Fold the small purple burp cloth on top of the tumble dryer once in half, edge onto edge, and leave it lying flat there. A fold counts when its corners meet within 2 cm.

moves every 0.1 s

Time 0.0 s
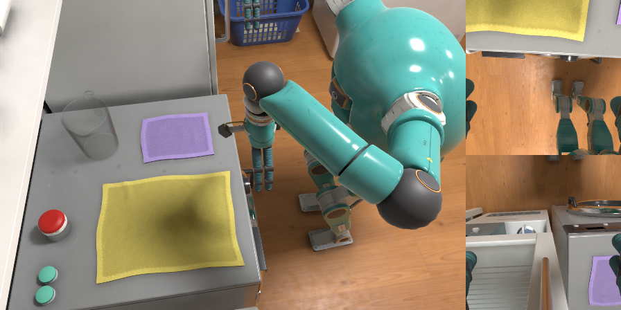C556 R509661475500600499515499401126t500425646i512574647m488574647e532625543 L512678363499600500484500599126t500575645i512426647m488426647e567634314

Lt500499500i500501500m500501500
L497500503500497500500t500491500i500509500m500509500
L492500507500493500500t500488500i500512500m500512500
L486501513500488500500t500489500i500511500m500511500
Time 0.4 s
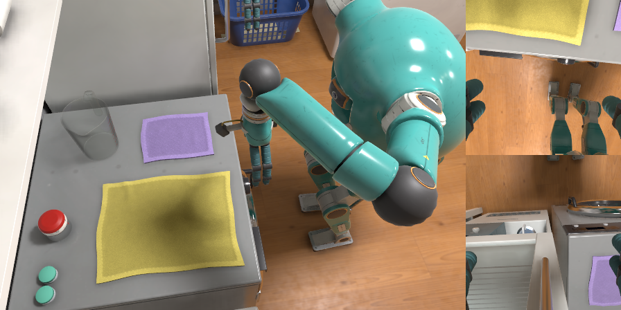C556 R509661475500600500515500401126t500425646i512574647m488574647e532625543 L509678365499600500477500597112t500565646i512436647m488436647e565633315

L481502517500484500500t500492500i500511500m500511500
L479502519500482500500t500493500i500511500m500511500
L478503520500481500500t500494500i500511500m500511500
L478504520500481500500t500494500i500511500m500511500
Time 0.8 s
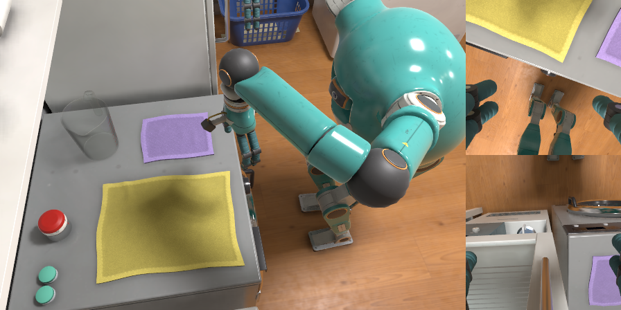C556 R509661475500600500515500401126t500425646i512574647m488574647e532625543 L500679374500600500452500588091t500557646i512449647m488449647e556631322

L478505520499481500500t500494500i500511500m500511500
L478505520499481500500t500493500i500511500m500511500e480495522
L478506521500481500500t500492500i500504500m500504500e482495522
L478507520500482500500t500491500i500505500m500505500
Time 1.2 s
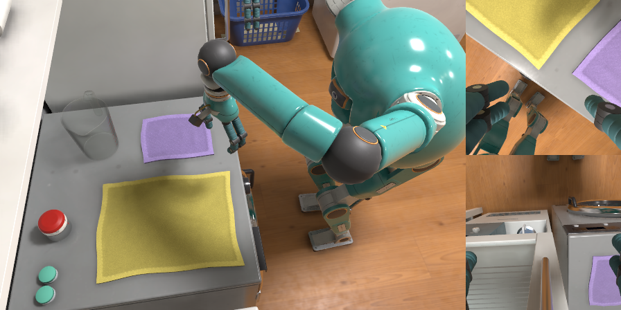C556 R509661475500600500515500401126t500425646i512574647m488574647e532625543 L491682382501600499429501570072t500548646i512459647m488459647e546629332

L479510520500482500500t500491500
L478511520500481500500t500502500i500501500m500501500
L478512520500481500500t500492499i500510499m500510499
L478512520500481501500t500496500i500501500m500501500
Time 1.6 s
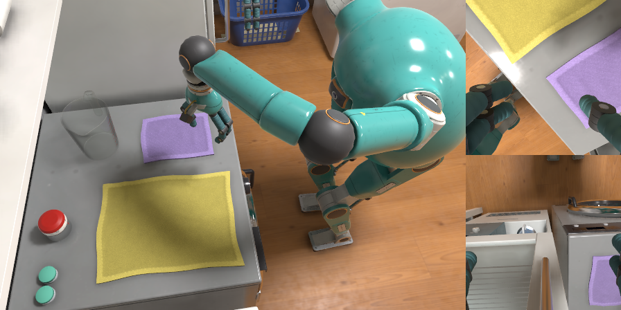C556 R509661475500600500515500401126t500425646i512574647m488574647e532625543 L481687391501600500412501548060t500542646i512465647m488465647e538631342

L479514520500481501500
L479515519500482500500t500499500
L478517520500482500500
L478518520500481500500
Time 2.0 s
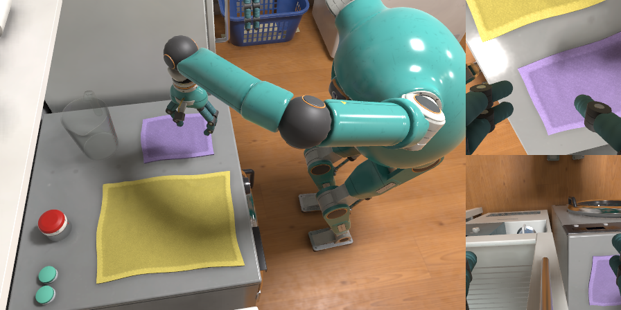C556 R509661475500600500515500401126t500425646i512574647m488574647e532625543 L472694400502600500402502522060t500539646i512463647m488463647e531634353

L478519520500481500500
L478519520500481501500
L478521520500481501500
L481520518500484500500
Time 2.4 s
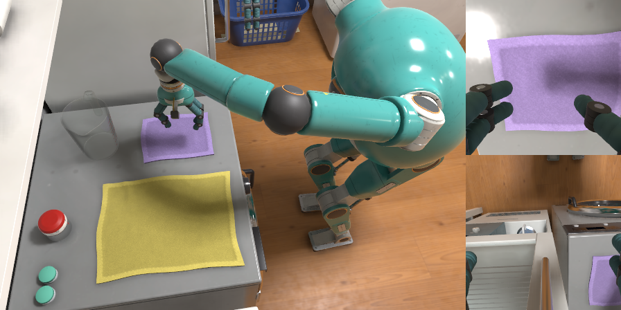C556 R509661475500600500515500401126t500425646i512574647m488574647e532625543 L462702408502600500400502493060t500539646i512462647m488462647e524640365

L485517514500487500500
L491510509500492500500
L496504503
hold
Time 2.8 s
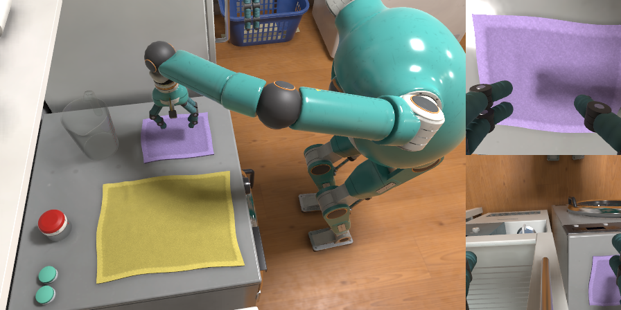C556 R509661475500600500515500401126t500425646i512574647m488574647e532625543 L459706411502600501401502484060t500539646i512462647m488462647e522645373

L500500499500500501500
hold
hold
hold
L499503500
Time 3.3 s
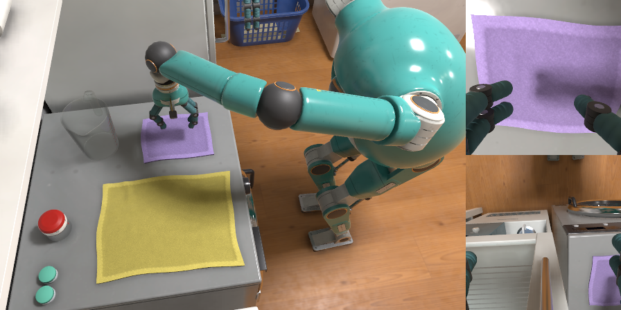C556 R509661475500600499515499401126t500425646i512574647m488574647e532625543 L459706411501600501401502484060t500539646i512462647m488462647e522645372

L498507500
L496514500
L495521499
L495523499
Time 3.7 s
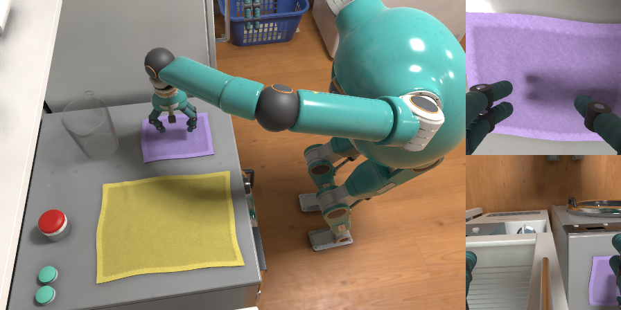C556 R509661475500600499515499401126t500425646i512574647m488574647e532625543 L457712411502600501401502484060t500539646i512462647m488462647e521648373

L496521500499500500500
L497514500
L499508500
L500504500
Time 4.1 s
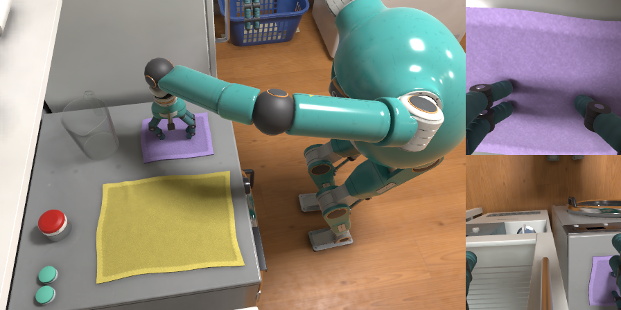C556 R509661475500600499515499401126t500425646i512574647m488574647e532625543 L456718411502600500401501484060t500539646i512462647m488462647e520652374

L500504500
L500504500
hold
Lt500501500
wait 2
L499504500
L498503500t500499500i500501499m500501499
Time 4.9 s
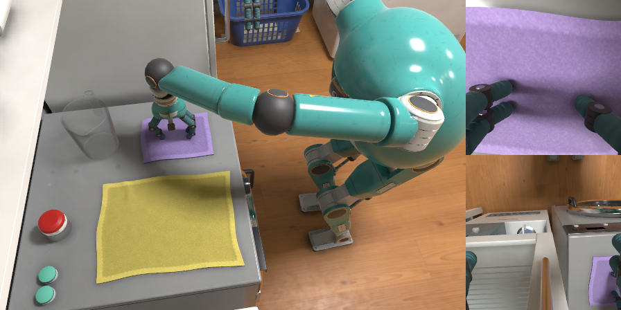C556 R509661475500600499515499401126t500425646i512574647m488574647e532625543 L456718410501600500401501484060t500539645i512462647m488462647e520652374

L497503500t500495500i500505500m500505500
L496504500
L496503499t500495500i500505500m500505500
L497503499t500495500i500505500m500505500
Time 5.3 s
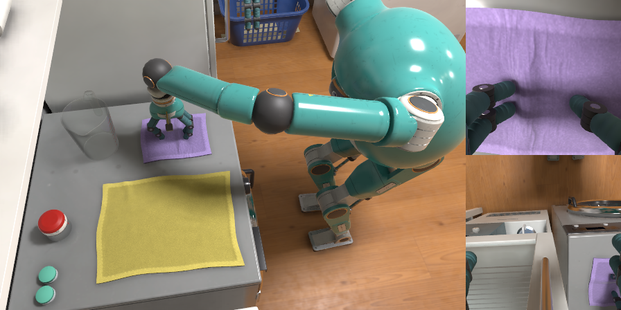C556 R509660475500600499515499401126t500425646i512574647m488574647e532625543 L454718410501600500401501484051t500534645i512466647m488465646e519653376

L497504499i500505500m500505500
L497504500t500496500i500505500m500505500
L497504500t500496500i500505500m500505500
L496504499t500496500i500505500m500505500
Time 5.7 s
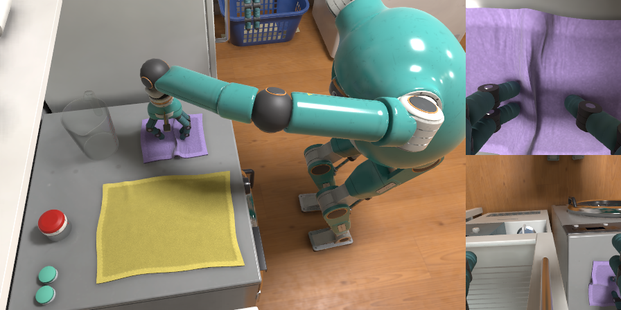C556 R509660475500600499515499401126t500425646i512574647m488574647e532625543 L453718410501600500401501484042t500529645i512470647m488470646e519654378

L496504499t500496500i500505500m500505500
L496504500t500496500i500505500m500505500
L496504500t500497501i500505500
L496504499t500497501i500505500m500504500
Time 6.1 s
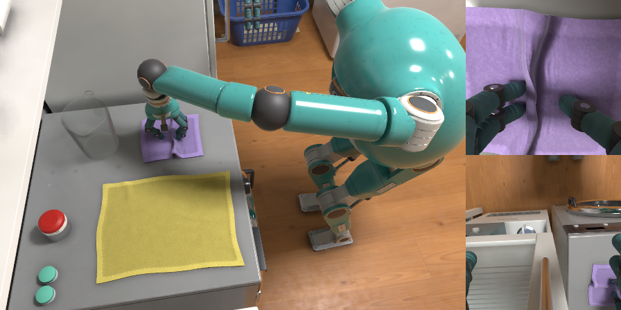C556 R509660475500600499515500401126t500425646i512574647m488574647e532625543 L452718410502600500401502483031t500523645i512475646m488475646e519656380

L496504499t500497501i500505500m500504500
L496504499t500496500i500505500m500504500
L496503500t500496500i500504500m500504500
L497504500t500497500i500504500m500504500
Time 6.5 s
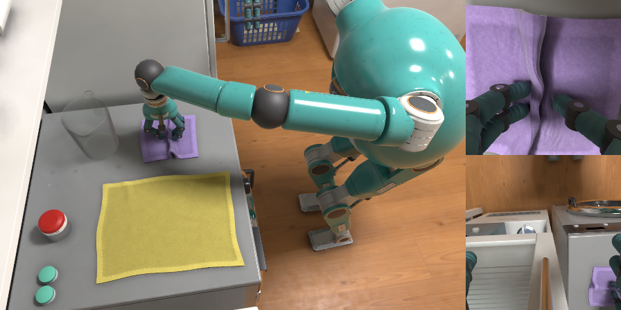C556 R509660475500600499515500401126t500425646i512574647m488574647e532625543 L450718410502600500401502484021t500517645i512480646m488479646e519657383

L497504499t500497501i500504501m500504501
L496504499t500497501i500504501
Lt500497501i500505500m500504500
L498504499t500496501i500506500m500505500
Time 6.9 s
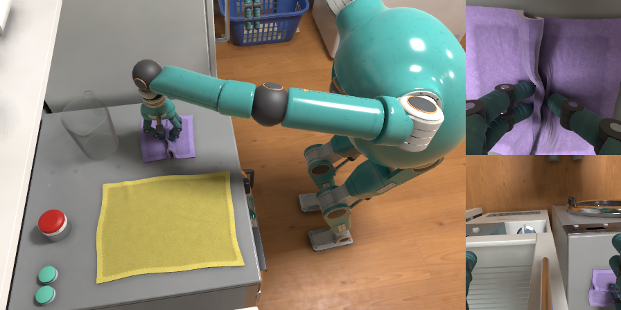C556 R509660475500600499515499401126t500425646i512574647m488574647e532625543 L449718409502600500401502484012t500513645i512485647m488482647e519659386

Lt500496500i500506500m500505500
L499504498t500495500i500505500m500505500
Lt500495500i500506500m500505500
Lt500495500i500506500m500505500
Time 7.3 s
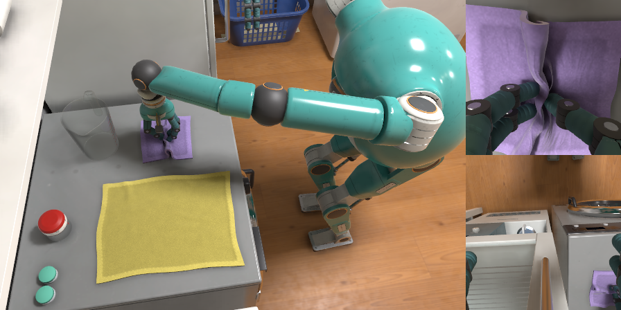C556 R509660475500600499515499401126t500425646i512574647m488574647e532625543 L449718409501600500401501483005t500509646i512488648m488487647e519659386

Lt500500499i500502499m500506500
Lm500507500
Lm500507499
Lt500496498i500504498m500504498
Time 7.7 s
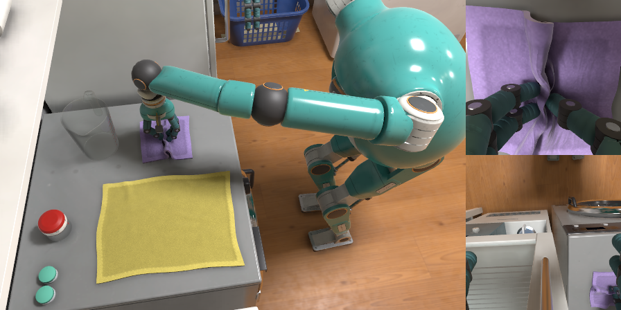C556 R509660475500600499515499401126t500425646i512574647m488574647e532625543 L449718409502600500401501484005t500511646i512489647m488490648e519659386

Lt500482492i500514494m500512494
Lt500471484i500523489m500521489
Lt500467478i500527486m500526485
hold
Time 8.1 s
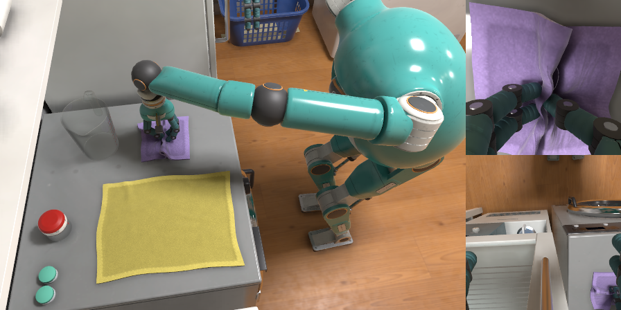C556 R509660475500600499515499401126t500425646i512574647m488574647e532625543 L448718409501600500401501484000t500508645i512491646m488491646e519659386

hold
hold
L501498500500500501500
L501490500500500503500
L500479499500499504500t500469479
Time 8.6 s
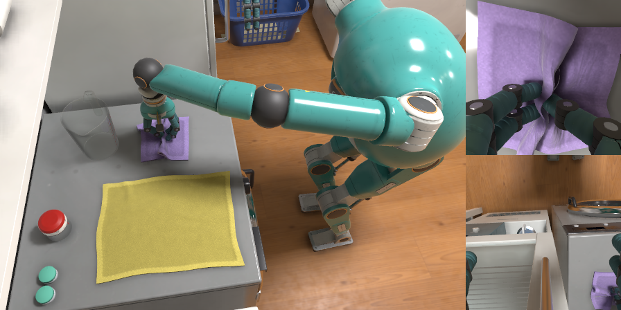C556 R508661475500600499515499401126t500425646i512574647m488574647e532625543 L449716409499600500401499483000t500508645i512491646m488491646e519656382

L501470500499500505500
L501466501499500507500m500525486
L501465500499500508500
L501469499499500508500
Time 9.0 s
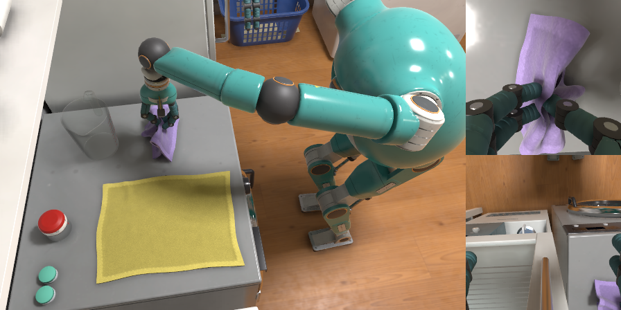C556 R509660475500600499515499401126t500425646i512574647m488574647e532625543 L449701409488599498402488483000t500508645i512491646m488491646e521645376

L501476500499500508500
L501487500499500505500
L500495500500500502500
L500500500
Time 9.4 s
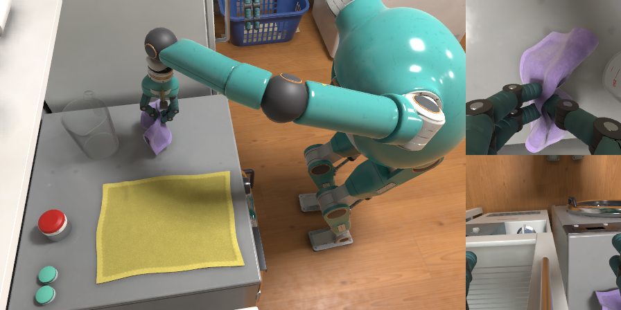C556 R509661475500600499515499401126t500425646i512574647m488574647e532625543 L449696409482598497403481484000t500508645i512491646m488492646e523640372

hold
hold
hold
hold
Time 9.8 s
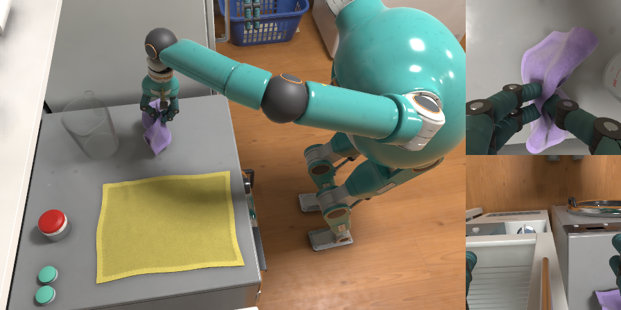C556 R509661475500600499515499401126t500425646i512574647m488574647e532625543 L449696409482598497403481484000t500508645i512491646m488492646e523640372

hold
hold
L503505500498500506500
L507512501497500512500
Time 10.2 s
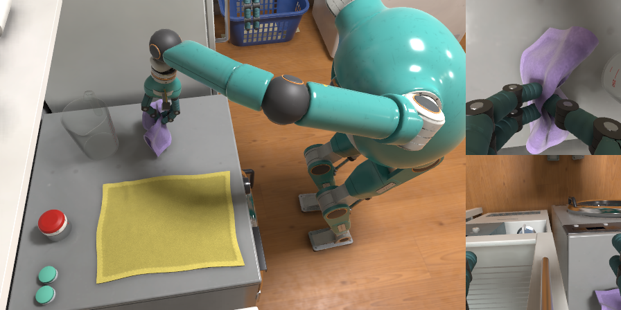C556 R508661475500600499515499401126t500425646i512574647m488574647e532625543 L449698409476597495404475484000t500508645i512491646m488492646e524639370

L513517501498500514500
L519521502498500514500
L524524503498500514500
L528525505498500513500
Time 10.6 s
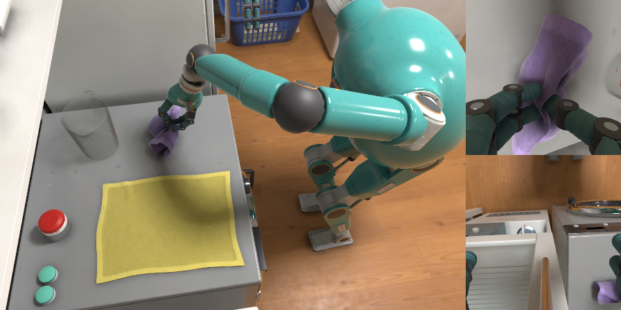C556 R509661475500600499515499401126t500425646i512574647m488574647e532625543 L457706410456589492412455485000t500508645i512492646m488492645e529633361

L531523505499500512500e508487496
L530520504499500510500m500524487
L526516504499500507500
L521512503499499504500
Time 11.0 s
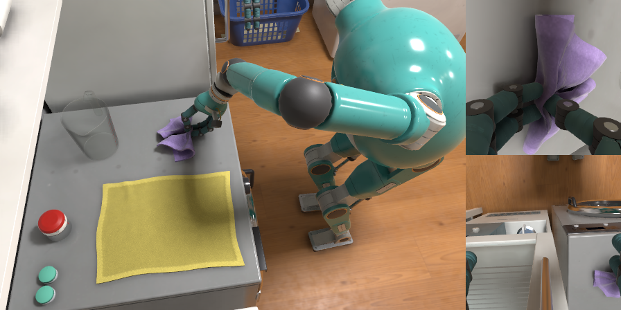C556 R509661475500600499515499401126t500425646i512574647m488574647e532625543 L469714412444582491419443486000t500509645i512492646m488492645e531629360

L514506502
L507502501
L503501501
hold
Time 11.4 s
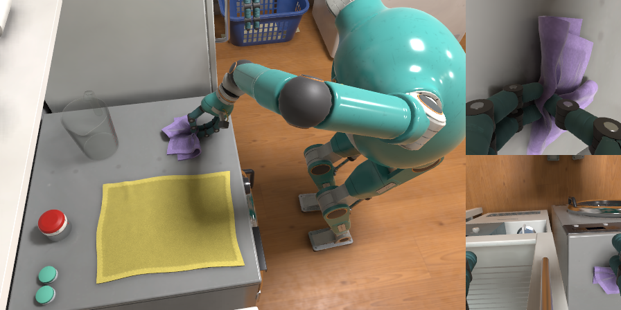C556 R509661475500600499515499401126t500425646i512574647m488574647e532625543 L472715413443582490419442486000t500509645i512492646m488492645e531629360

L500500500
hold
Li500524487
Lt500477486i500517491m500516492
Lt500496496i500502498m500501498
Lt500510500i500491501m500490501
Lt500512500i500489501m500488501
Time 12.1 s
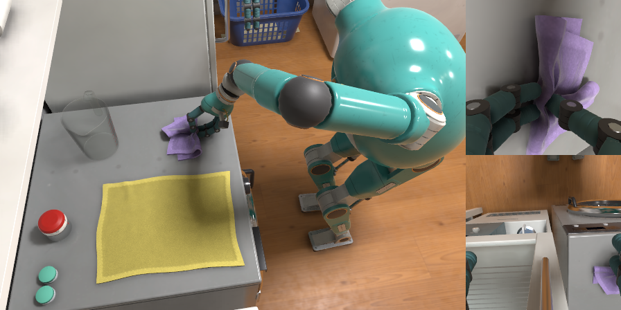C556 R509661475500600499515499401126t500425646i512574647m488574647e532625543 L472715413443582490419443486009t500513644i512488646m488488645e531629360

Lt500512501i500488501m500488502
Lt500505501i500494501m500494501
Li500499500m500499500
Lt500503500i500497500m500497500
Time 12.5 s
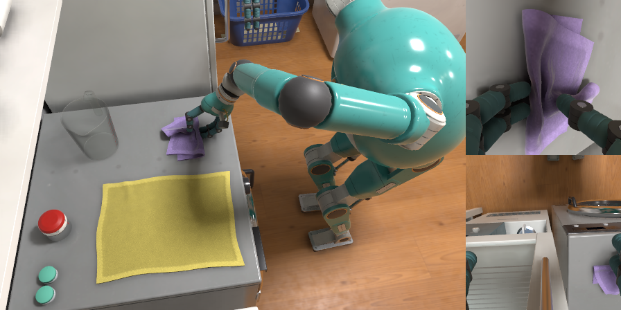C556 R509661475500600499515499401126t500425646i512574647m488574647e532625543 L472715413443582490419443486024t500521646i512480647m488480646e531629360

L504496501
L509490502t500504500i500496500m500496500
L516481502t500505500i500495500m500495500
L521474503e514479497
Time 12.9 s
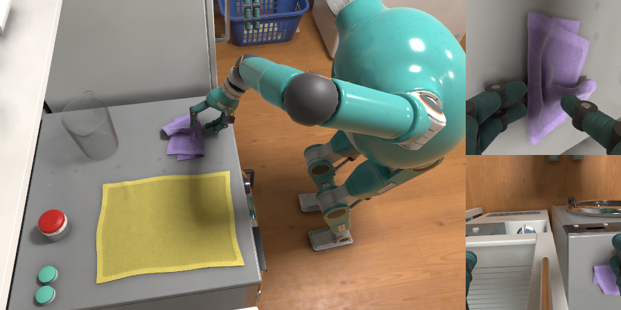C556 R509661475500600499515499401126t500425646i512574647m488574647e532625543 L477709413443582490419443486034t500526645i512475647m488475647e533626359

L526468505t500507500i500493500m500493500e515481493
L530466505t500504500i500496500m500496500e511491486
L527470504t500505500i500494500m500494500e508497485
L520477503e504500489
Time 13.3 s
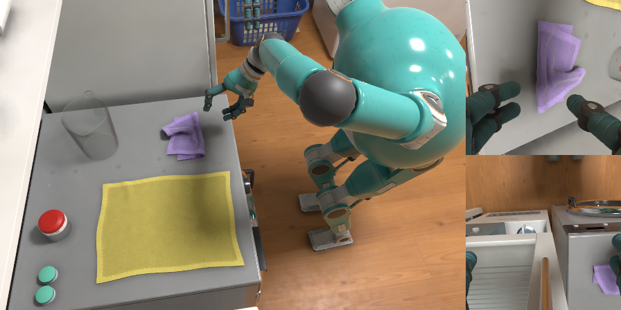C556 R509661475500600500515499401126t500425646i512574647m488574647e532625543 L488696416443582490419442486046t500532645i512469647m488469647e538620355

L511488502t500503500e501502494
hold
L500500500
hold
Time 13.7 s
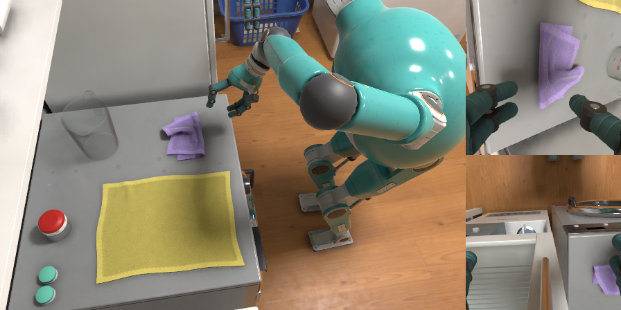C556 R509661475500600499515499401126t500425646i512574647m488574647e532625543 L490694416444582490419443486050t500534645i512467647m488467647e539621353

hold
hold
L497500500498505499500t500506500i500494500m500494500
L494500500496509498500
L490501499495512497500
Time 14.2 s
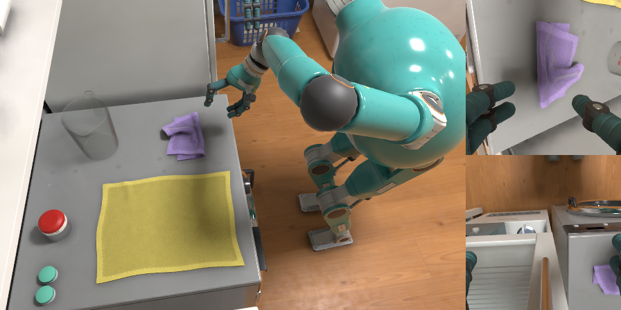C556 R509661475500600499515499401126t500425646i512574647m488574647e532625543 L489694416444582491418443493058t500538645i512464647m488463647e539621352

L488501498494515496500i500497500
L487501497493517495500
L487501498493518495500
L488502498493518496500
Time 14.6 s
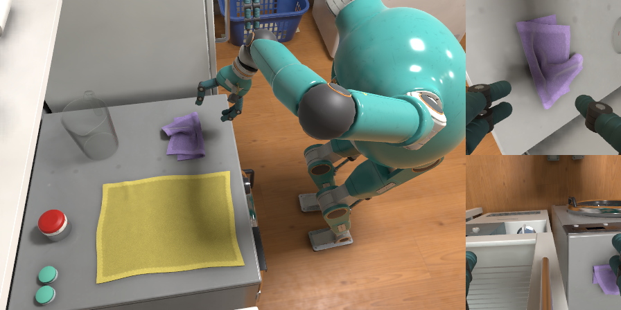C556 R509661475500600499515499401126t500425646i512574647m488574647e532625543 L483694415448586496415450519062t500540645i512461647m488462647e538624350

L488503498493517496500
L487503498493517496500e497505500
L487503498493517496500e497504501
L487503498493517496500e496505502
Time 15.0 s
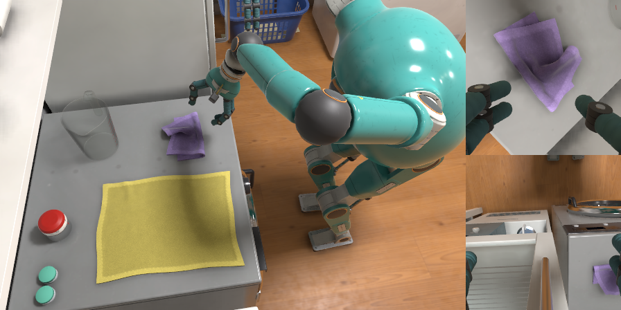C556 R509661475500600499515499401126t500425646i512574647m488574647e532625543 L478696414453588499421459545062t500540645i512461647m488462647e537626349

L487504498493517496500
L487505499493518496500
L487505499492518496500
L487505498492517496500
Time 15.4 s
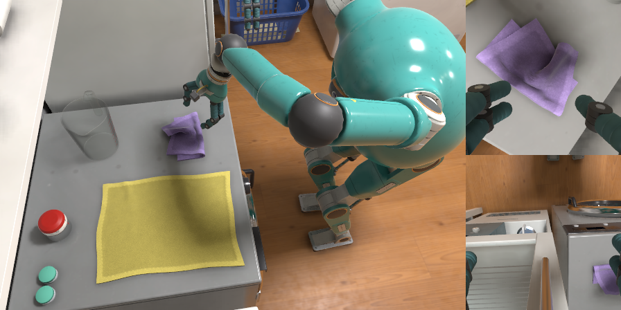C556 R509661475500600500515500401126t500425646i512574647m488574647e532625543 L473698413459591501433470568062t500540645i512461647m488462647e534630350

L488506498493517495500
L487506499493517496500
L487507498493517496500
L487507498493517496500
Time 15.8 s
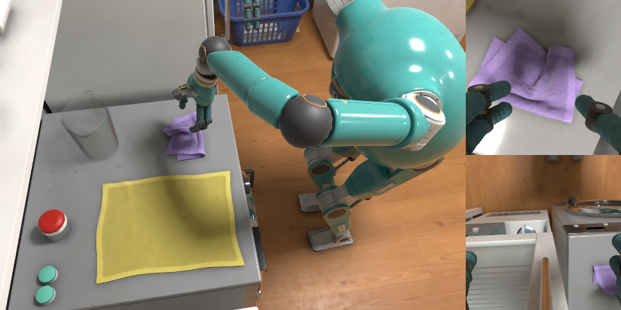C556 R509661475500600500515500401126t500425646i512574647m488574647e532625543 L467700412466594500451482585062t500540645i512461647m488462647e531634353

L487507498493517496500
L487508499493518496500
L488509499493518496500
L487509499492517496500
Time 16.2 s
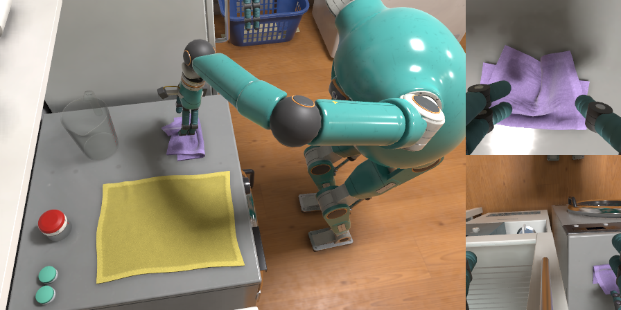C556 R509661475500600500515500401126t500425646i512574647m488574647e532625543 L462704412472596498474494596062t500540645i512461647m488462647e527639357

L487508498493516496500
L490508499494514497500
L493506499495511498500
L496503500498506499500
